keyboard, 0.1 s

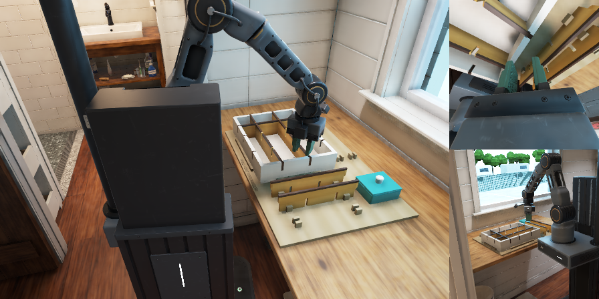R 220 513 759, 0 100 0, 83 0 -55, 30. Base. Camera 645, -2 56 83, 100 3 0

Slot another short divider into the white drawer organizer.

> d4 s16 e8
